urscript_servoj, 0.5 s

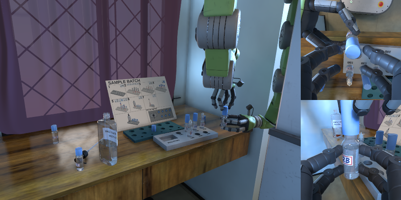R joints 52 -5 1 52 128 -148 13, 296 -125 851, 34 94 0, 94 -34 0, 21, tips 19 -18 147, 18 19 146, -18 18 146, -18 -18 146. L joints -54 -3 30 82 126 140 92, 316 -123 933, -1 1 -100, -5 100 1, 34, tips 18 25 147, 18 -25 146, -18 -25 146, -18 25 146. Torso joints 836. Base. Camera -347 646 1206, 85 -47 -25, -48 -88 1
servoj([0.9009, -0.0928, 0.0147, 0.9031, 2.2282, -2.5827, 0.2244]) # right
rq_move(213) # right
set_thumb([0.019, -0.018, 0.147]) # right
set_index([0.018, 0.019, 0.146]) # right
set_middle([-0.018, 0.018, 0.146]) # right
set_ring([-0.018, -0.018, 0.146]) # right
servoj([-0.9351, -0.0609, 0.5318, 1.4254, 2.1951, 2.4501, 1.6100]) # left
rq_move(186) # left
set_thumb([0.018, 0.025, 0.147]) # left
set_index([0.018, -0.025, 0.146]) # left
set_middle([-0.018, -0.025, 0.146]) # left
set_ring([-0.018, 0.025, 0.146]) # left
set_torso([0.836])
set_base([0.000, 0.000, 0.0000])

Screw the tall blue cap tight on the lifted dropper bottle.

rq_move(244) # right
set_thumb([0.019, -0.002, 0.140]) # right
set_index([0.018, -0.003, 0.137]) # right
set_middle([-0.018, -0.005, 0.137]) # right
set_ring([-0.018, 0.004, 0.137]) # right
servoj([-0.9316, -0.0755, 0.5269, 1.4462, 2.2074, 2.4311, 1.6112]) # left
rq_move(226) # left
set_thumb([0.018, 0.014, 0.147]) # left
set_index([0.018, -0.013, 0.146]) # left
set_middle([-0.018, -0.015, 0.146]) # left
set_ring([-0.018, 0.015, 0.146]) # left
